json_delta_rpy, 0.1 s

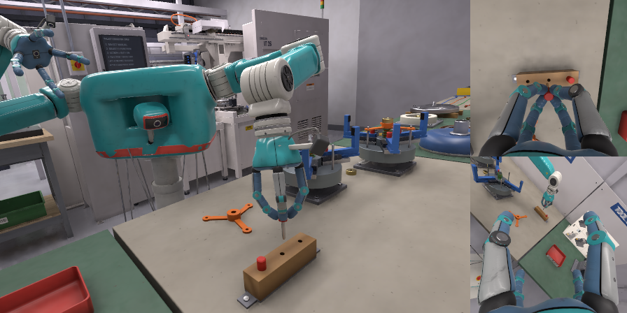R 368 -80 399, 40 79 -46, 85 -51 -15, 126, tips 0 -73 123, 72 0 123, 0 72 123, -72 0 123. L 580 404 114, 23 5 -97, 97 -6 22, 9, tips 0 11 122, 11 0 122, 0 -11 123, -11 0 123. Base. Camera 982 368 330, -96 -8 -27, -6 99 -9

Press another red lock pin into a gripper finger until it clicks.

{"left": {"position": {"x": -16.7, "y": 5.6, "z": 12.8}, "rotation": {"roll": -0.2, "pitch": 0.4, "yaw": 1.6}, "grip": 0.00}}
